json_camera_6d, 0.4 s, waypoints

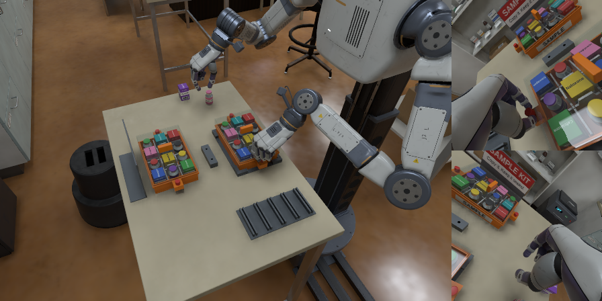R -75 -224 1054, -1 69 72, -92 28 -28, 13, tips 15 27 125, 15 67 125, 7 44 74, -10 41 66, -21 39 60. L 114 21 942, -4 70 71, 92 -25 30, 3, tips 16 -34 124, 16 -58 125, 6 -45 63, -10 -42 56, -22 -42 51. Base. Camera 761, 0 -69 -72
{"right": {"position": [-0.075, -0.224, 1.054], "rotation": [0.399, 0.665, -0.632, -0.917, 0.285, -0.279], "gripper": 0.013, "thumb": [0.015, 0.027, 0.125], "index": [0.015, 0.067, 0.125], "middle": [0.007, 0.044, 0.074], "ring": [-0.010, 0.041, 0.066], "little": [-0.021, 0.039, 0.060]}, "left": {"position": [0.114, 0.021, 0.942], "rotation": [-0.392, -0.663, 0.637, 0.919, -0.252, 0.304], "gripper": 0.003, "thumb": [0.016, -0.034, 0.124], "index": [0.016, -0.058, 0.125], "middle": [0.006, -0.045, 0.063], "ring": [-0.010, -0.042, 0.056], "little": [-0.022, -0.042, 0.051]}, "base": [0.000, 0.000, 0.000]}

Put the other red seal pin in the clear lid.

{"right": {"position": [-0.075, -0.224, 1.054], "rotation": [0.399, 0.665, -0.632, -0.917, 0.285, -0.279], "gripper": 0.013, "thumb": [0.015, 0.028, 0.124], "index": [0.015, 0.067, 0.125], "middle": [0.006, 0.044, 0.074], "ring": [-0.010, 0.041, 0.066], "little": [-0.021, 0.039, 0.060]}, "left": {"position": [0.114, 0.027, 0.946], "rotation": [-0.393, -0.663, 0.637, 0.918, -0.252, 0.304], "gripper": 0.000, "thumb": [0.017, -0.045, 0.120], "index": [0.018, -0.048, 0.122], "middle": [0.006, -0.044, 0.064], "ring": [-0.010, -0.042, 0.056], "little": [-0.021, -0.041, 0.051]}, "base": [0.000, 0.000, 0.000]}
